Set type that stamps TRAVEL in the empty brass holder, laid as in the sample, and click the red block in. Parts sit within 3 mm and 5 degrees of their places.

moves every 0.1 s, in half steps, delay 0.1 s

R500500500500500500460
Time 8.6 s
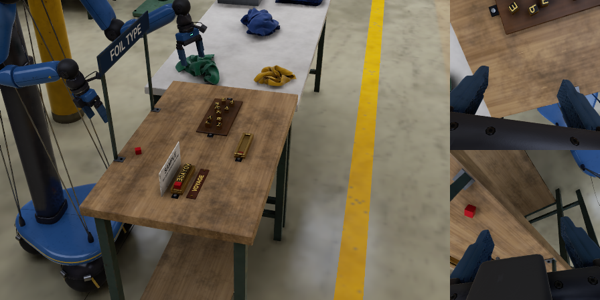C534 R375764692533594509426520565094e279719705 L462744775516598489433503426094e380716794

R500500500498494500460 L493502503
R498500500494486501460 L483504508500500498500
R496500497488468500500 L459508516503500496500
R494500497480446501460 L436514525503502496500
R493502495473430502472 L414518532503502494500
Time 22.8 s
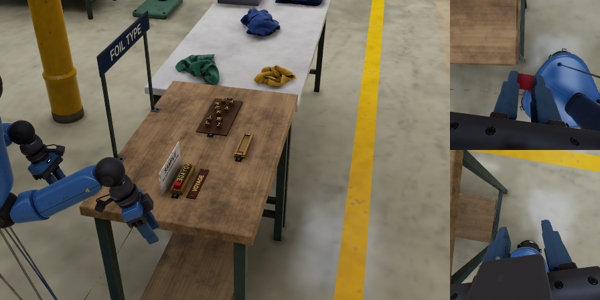C534 R452752519539592502510497401045e356727514 L367770589539592497462513408021e266724595

B501450529
B501449530
B502448531
B502447532
B502445532
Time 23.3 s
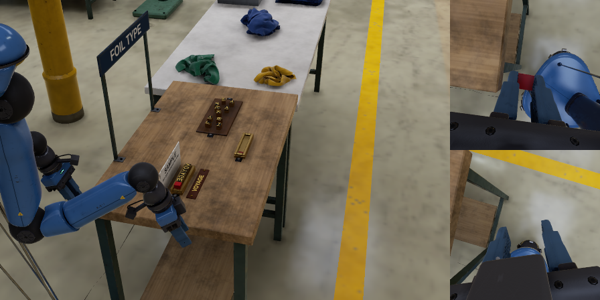C534 R474752515539592506522497402045e380727500 L382770575539592502473513404021e281724569

B502444533
B503444534
B502443535
B502441535
B502440535
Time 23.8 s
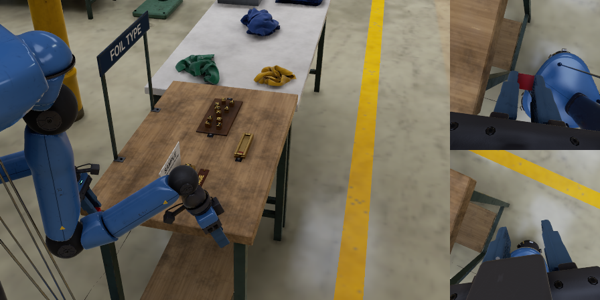C534 R498752516537592511534497406045e408727487 L399770563539592506486513402021e301724543

B503441535
B503440536
B502439536
B502439536
B502440536
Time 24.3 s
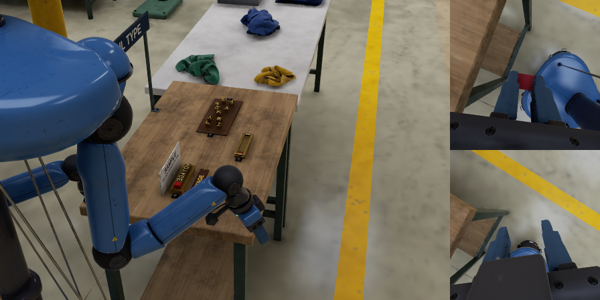C534 R525752519536592516547497412045e439727478 L420770552537592512500513401021e325724519

B503440536
B503440536
B503440536
B502441535
B502441535
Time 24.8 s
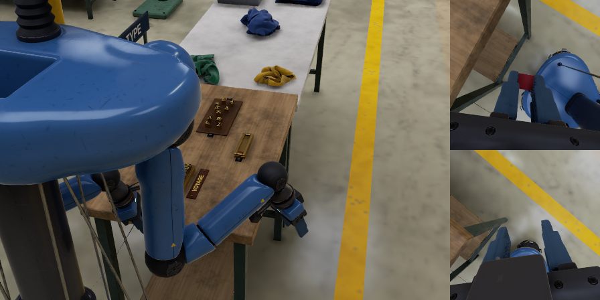C534 R550752526533592521559497419045e471727474 L442770544535592517514513402021e352724498

B502441535
B502442534
B502443534
B502444534
B502446533
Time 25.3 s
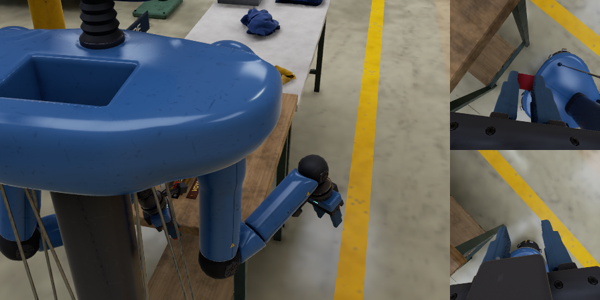C534 R574752535530592525569497428045e502727473 L464770539533592522527513404021e381724482

B502447531
B502448531
B502449530
B502450530
B501452529
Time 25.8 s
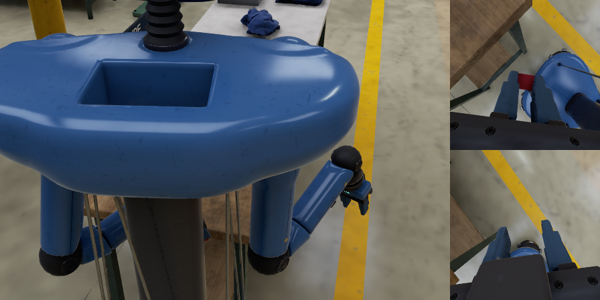C534 R593752547527592528577497436045e529727477 L484770538530592525538513408021e408724471

B501453528
B501455526
B502457525
B501460524
B501461523
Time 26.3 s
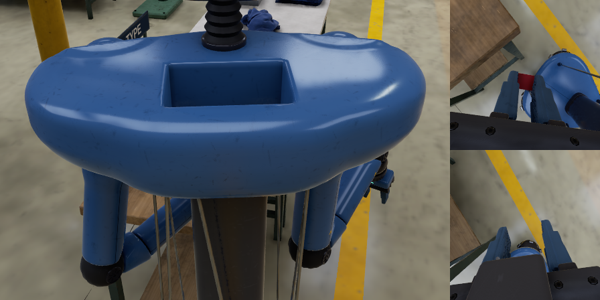C534 R610753559524592531583497445045e552727482 L502770538527592528547513413021e432724464

B501463522
B501465521
B501467520
B501470518
B501472516
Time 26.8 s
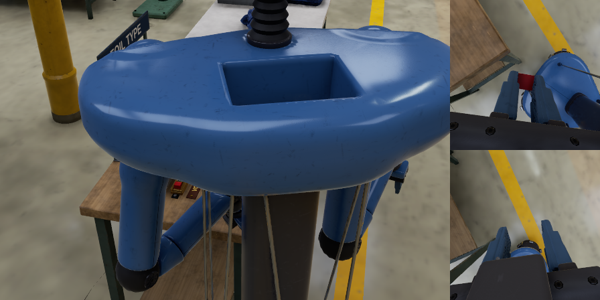C534 R621753569521592533588497452045e569727488 L515770540525592530554513417021e452724461

B500475515
B500477514
B500480512
B501481511
B500484510
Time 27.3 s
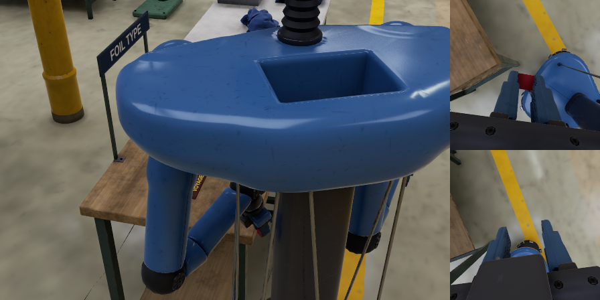C534 R628753577519592534590497457045e581727492 L524770542523592532558513420021e464724459

B500487508
B500490506
B500492504
B500495503
hold
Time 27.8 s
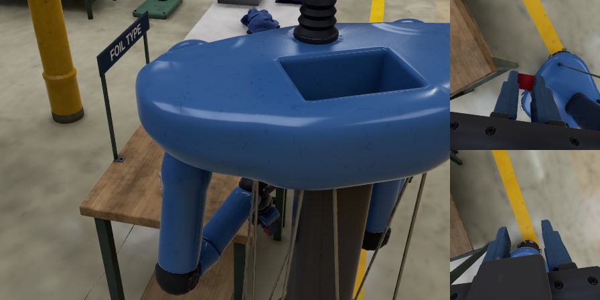C534 R631753580518592534591497459045e585727494 L528770543522592532560513421021e470724459

B501498502
B501494506
B503489511
B504483516
B506478522
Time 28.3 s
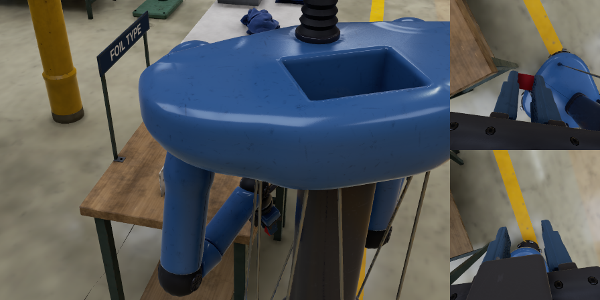C534 R631752584518592535592497461045e588727498 L529770544522592533562513423021e474724458

B507473527
B509468532
B510464537
B511460542
B512456546
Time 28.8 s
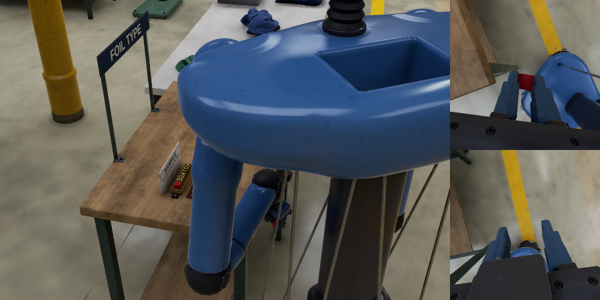C534 R633752603513592537596497473045e601727513 L536770551517592535571513431021e493724459

B514452550
B516449553
B517445556
B517442559
B518440562
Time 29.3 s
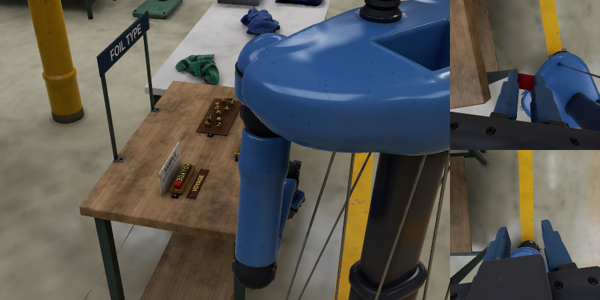C534 R629752634505592539600497493045e617727541 L545770563510592538584513447021e522724466

B519438565
B520436566
B520435567
B520434568
B520434569
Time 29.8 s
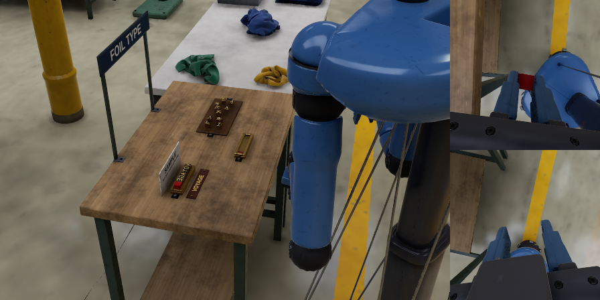C534 R616752671495592539598497518045e627727578 L552770582500592539594513470021e555724481

B521434569
B521434568
B520435567
B519437566
B519438565
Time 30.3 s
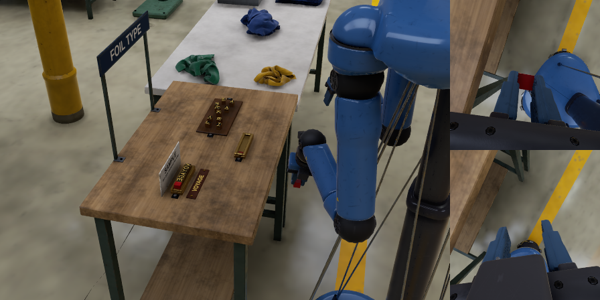C534 R593753705486592536590497543045e628727618 L555770602490592538599513495021e583724506

B518440562
B517443559
B516446556
B515449553
B514452550
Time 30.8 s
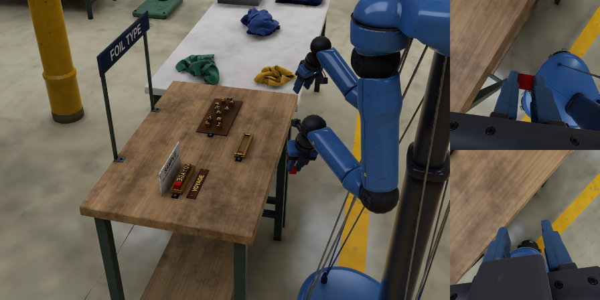C534 R566753729478592532578497562045e620727651 L552770620481592534598513518021e602724532

B513456546
B511460541
B509464537
B508469532
B507474527
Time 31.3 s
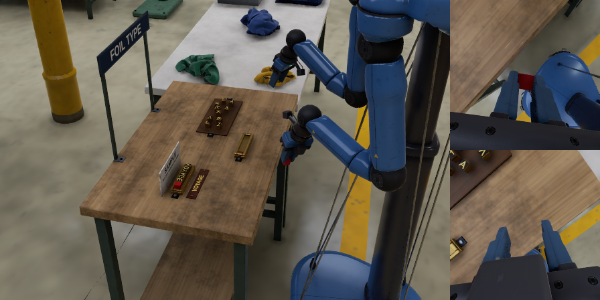C534 R544753741473592528567497574045e611727672 L548770632476592531593513534021e611724551

B506479521
B504484516
B503489511
B501495506
hold
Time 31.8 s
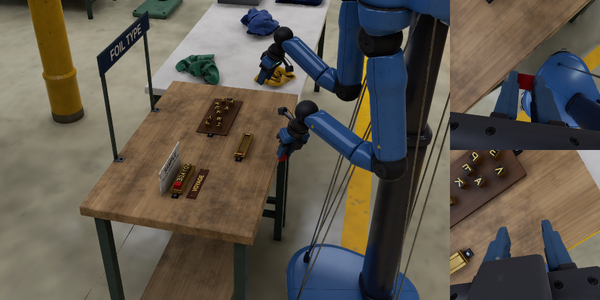C534 R534753745471592526562497579045e607727680 L546770636474592529591513540021e614724559

hold
hold
hold
hold
R498502502500500500514 L498500500
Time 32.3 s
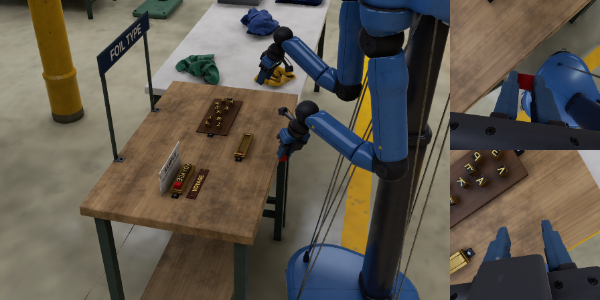C534 R535752745471592526562497579045e607727679 L546770636474592530591513540021e614724559

R491506495500498500500 L491500491498500502500
R480510483500496500500 L481502477497502504500
R458520468500490500500 L464504456495504505500
R438530457498486500500 L446504438491506507500
R425538449498484502500 L432506425489506508500
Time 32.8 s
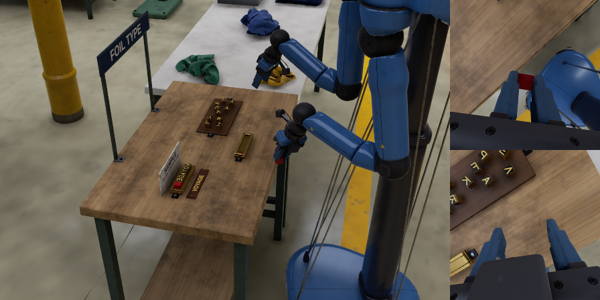C534 R528756740470592524557497582059e606727681 L540771629472592527591516537021e617724562

R419542446498484502500 L425508418489506508500
R417544443498482502500 L423506416486508510500
R416544441498482502500 L423506416486508510500
R418544441500482502500 L424508414486508510500
R420542442499482504500 L426506414486508510500
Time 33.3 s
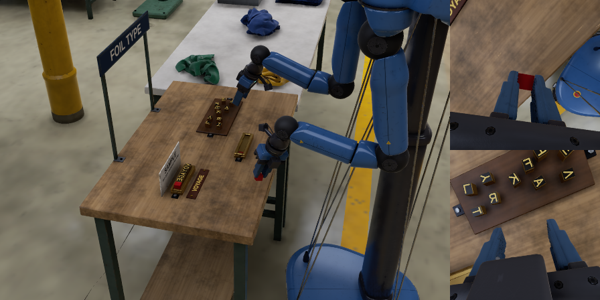C534 R505768724466592518544499590059e598728686 L520773606467592520592527528021e615726573

R427536447497484504500 L431506421487506508500
R438530457498486502500 L437506430489506508500
R459520474500490502500 L455502451491504507500
R480510487 L474500470
R493502495 L490500486
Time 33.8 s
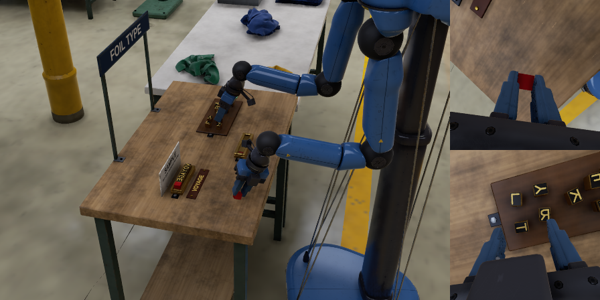C534 R489777713463592513533500595059e589727687 L505774588462591513591536520021e607727577

hold
L500498500
hold
R500500500
R500502500500500500470
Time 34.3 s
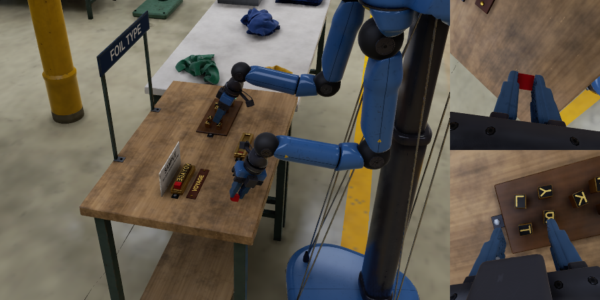C534 R489777712462592513533500595059e589727687 L504774587461591513591536520021e606727577

R498510500
R496518499
R496518499
R496516499
R496518499
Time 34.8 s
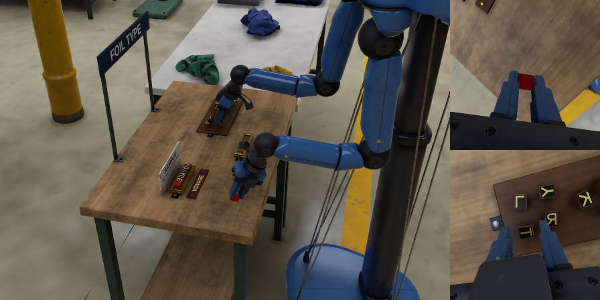C534 R488780712462592513533500595029e588727688 L504774587461591513591536520021e606727577

R500520500
R500516500
R500512500
R500506500
R500504500500500500483
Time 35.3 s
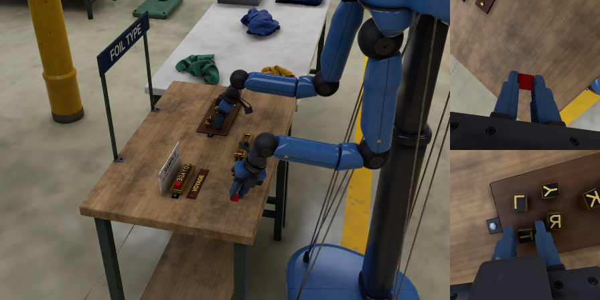C534 R488785712462592513533500595029e588727688 L504774587461591513591536520021e606727577

hold
hold
hold
hold
hold
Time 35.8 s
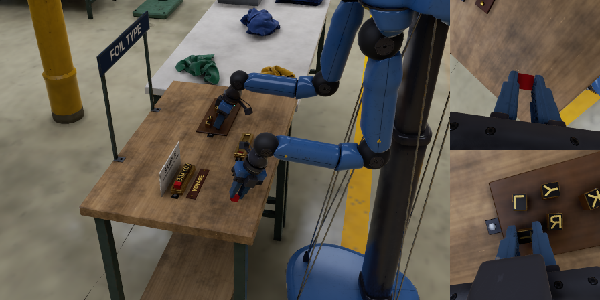C534 R488785712462592513533500595021e588727688 L504774587461591513591536520021e606727577

R502498500
R502490500
R500478500
R502466498500496500500
R507460495500490500500
R516462486502474500500
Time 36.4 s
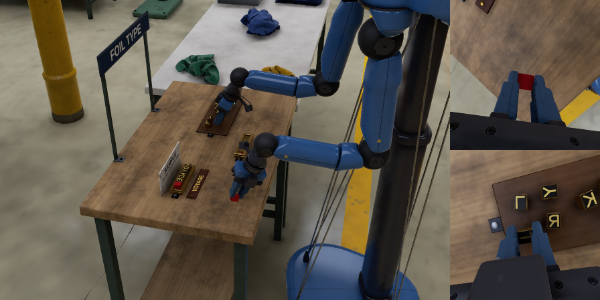C534 R488780712462592512530500595021e589727687 L504774587461591513591536520021e606727577

R526468477504458499500
R535482471507444497500
R541492468508434497500
R543498466506430499500
R542500464505428497500
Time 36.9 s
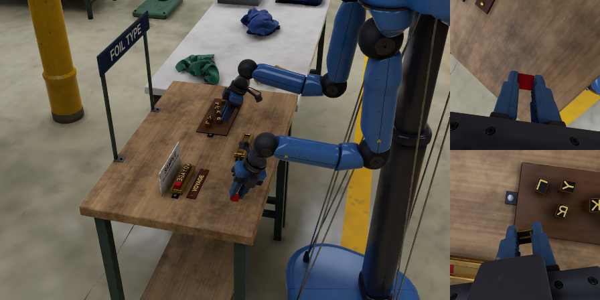C534 R497774705461592498482495598021e598728686 L504774587461591513591536520021e606727577

R542500464505426495500
R542500464503426496500
R542500462499426496500
R542500464495428495500
R541504468493432495500
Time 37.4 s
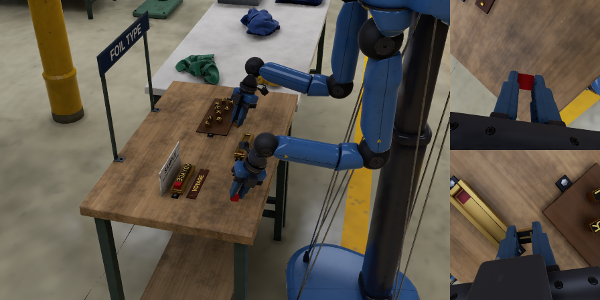C534 R509774695474593476423495564021e600728685 L504774587461591513591536520021e606727577

R537510471490438497500
R523516479492456499500
R514520488494474499500
R507518495498488500500
R502514498
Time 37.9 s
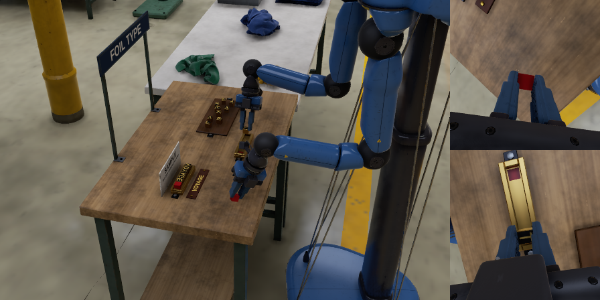C534 R516778689489591461403500526021e598728686 L504774587461591513591536520021e606727577

hold
hold
hold
R503506508
R506514515
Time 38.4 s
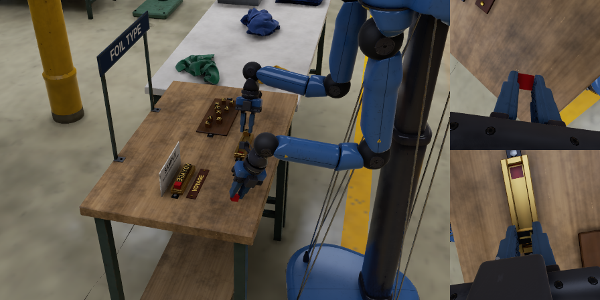C534 R516780690489592461403500526021e598728686 L504774587461591513591536520021e606727577

R504514511
R502512502500498498500
R500510500
R500508500500500500500
R501504504
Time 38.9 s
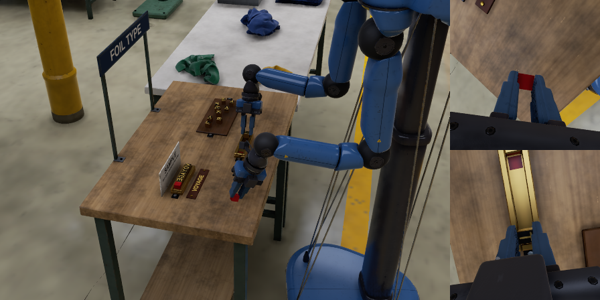C534 R517784691490592461403500525021e597728686 L504774587461591513591536520021e606727577

R503502507
R503500508
R503500508
R501500506
hold
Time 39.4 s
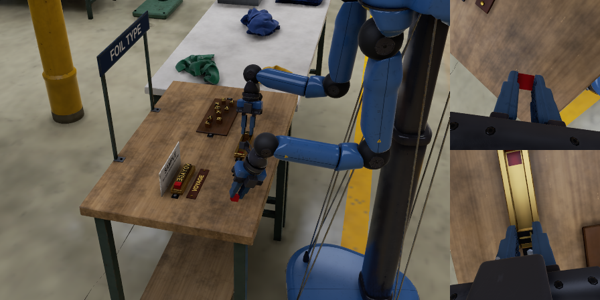C534 R517784692490591461403500525021e597727686 L504774587461591513591536520021e606727577

hold
hold
R500500502500500500500
hold
hold
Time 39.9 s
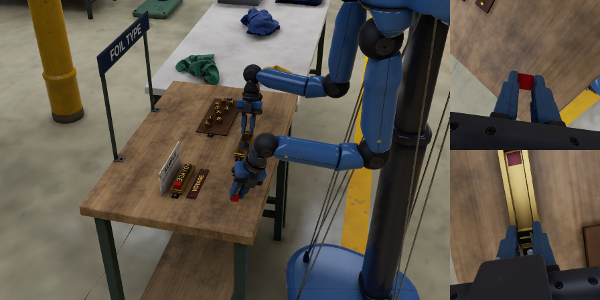C534 R517784692490591460403500526021e597727686 L504774587461591513591536520021e606727577

hold
R502500502502500500510
R502500502502500500508
hold
hold
R500496502
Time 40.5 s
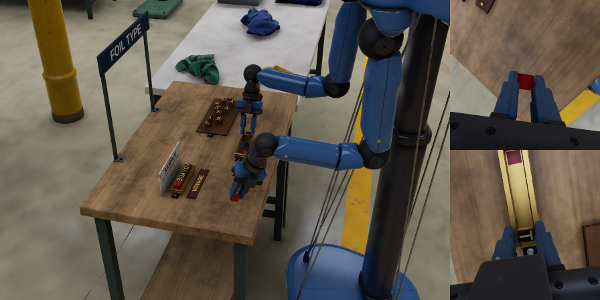C534 R517784693490591461403500526029e597728686 L504774587461591513591536520021e606727577

R500492502
R500484502
R497478506
R486476514500502500500
R469478530500506500500
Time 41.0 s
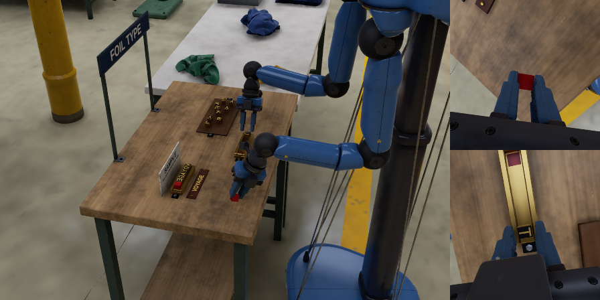C534 R516780694489591461403500526029e596727687 L504774587461591513591536520021e606727577

R453482548500510500500
R439492560500512498500
R432500567500512498500
R431502569502512500500
R434504567502512502500
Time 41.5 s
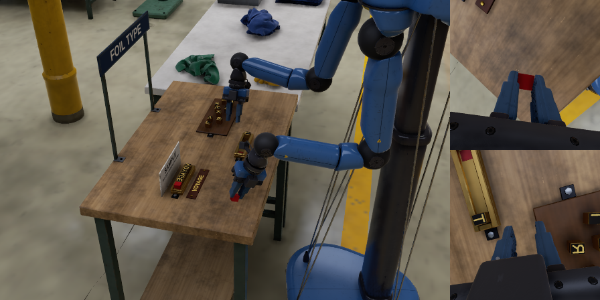C534 R499778710486592462407501536029e579724696 L504774587461591513591536520021e606727577

R441506558500512500500
R455506546500508500500
R474506528502506500500
R486506512
R495502503
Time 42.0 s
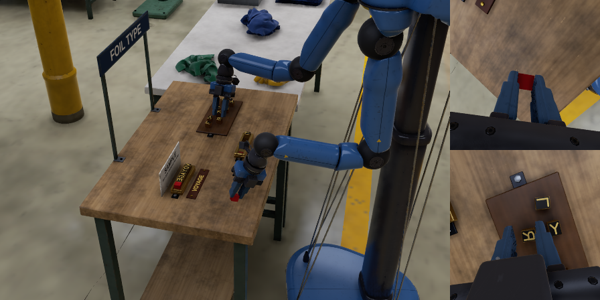C534 R488780721484592464410501543029e568719703 L504774587461591512591536520021e606727577

hold
hold
hold
R500508500
R502518500500500502500
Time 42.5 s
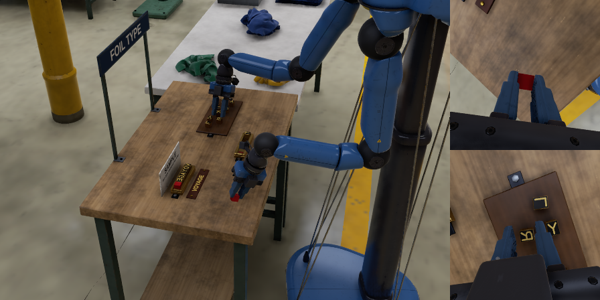C534 R488781721484592464410501543029e568719703 L504774587461591513591536520021e606727577

R502520498
R500520498
R500514500
R500508500
hold
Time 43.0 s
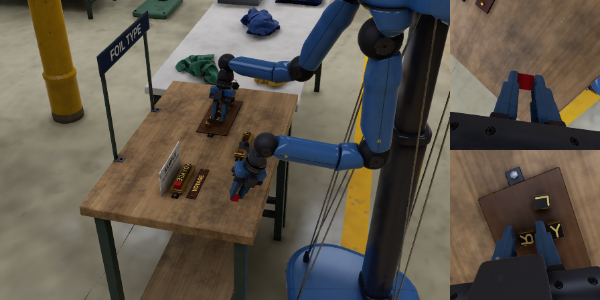C534 R488785721483592464410500543029e568719703 L504774587461591513591536520021e606727577

R500500500
R500498500500500500483
hold
hold
hold
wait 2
